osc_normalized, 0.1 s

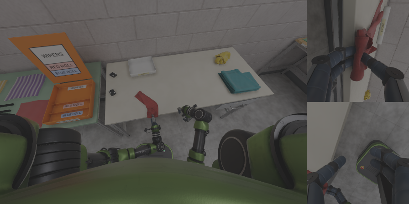R 381 -231 882, 14 2 -99, -75 -65 -12, 43, tips 0 -30 145, 12 29 147, -12 29 147. L 392 5 815, 92 16 -37, 36 7 93, 6, tips 0 12 146, 12 -12 147, -12 -12 147. Base. Head 0 62. Camera 96 -1 1645, 47 0 -88, 0 -100 0

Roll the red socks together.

[0.000, 0.000, 0.000, 0.000, 0.000, 0.000, 0.33, 0.000, 0.000, 0.000, 0.000, 0.000, 0.000, 0.000, 0.000, 0.000, 0.000, 0.000, 0.000, 0.000, 0.000, 0.000, 1.00, 0.000, -0.011, -0.001, 0.000, 0.009, -0.001, 0.000, 0.008, -0.001, 0.000, 0.000, 0.000, 0.000, 0.000]
